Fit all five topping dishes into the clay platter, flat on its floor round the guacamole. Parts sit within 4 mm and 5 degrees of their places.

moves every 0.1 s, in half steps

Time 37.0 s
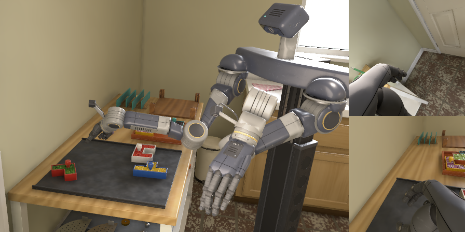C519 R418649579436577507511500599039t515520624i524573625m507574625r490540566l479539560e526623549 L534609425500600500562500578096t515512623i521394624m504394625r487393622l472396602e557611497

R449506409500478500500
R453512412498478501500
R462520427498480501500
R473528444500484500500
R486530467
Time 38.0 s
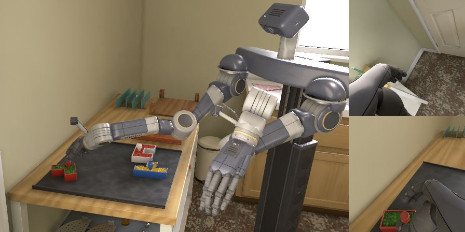C519 R405658554436577494492500600039t515520624i524573625m507574625r490540566l479539560e515616554 L534609425500600500562500578096t515512623i521394624m504394625r487393622l472396602e557611497

R503510505501500502500t500503500i500496500m500496500
R502522508t500504500i500495500
R503524505t500504500m500496500
R504520503t500504500i500495500m500496500
R504514503i500495500m500496500
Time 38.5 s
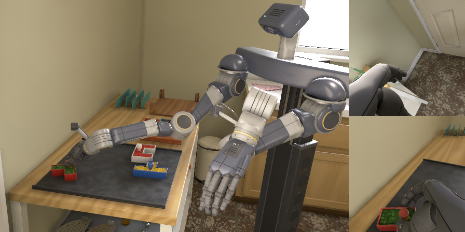C519 R405664555435576495492500600028t515525624i524567625m507568625r490540566l479539560e515617555 L534609425500600500562500578096t515512623i521394624m504394625r487393622l472396602e557611497

R504508503t500503500i500495500m500496500
Rt500503500i500495500m500496500
R504500500500498500500t500504500i500495500m500496500
Rt500499500i500495500m500496500
R504498503i500495500m500496500
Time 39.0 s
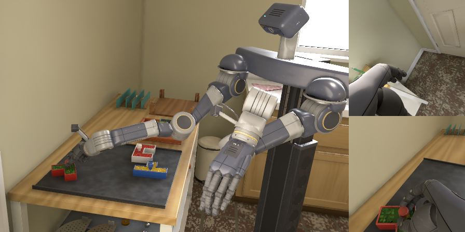C519 R405665555435576494491500600019t515527624i524560626m507562625r490540566l479539560e515618556 L534609425500600500562500578096t515512623i521394624m504394625r487393622l472396602e557611497

Ri499500500m500496500
Rm500495500
Ri500502500m500495500
Rt500506499i500496499m500498499
Rt501514497i499492498m499496498r500500497l500500498
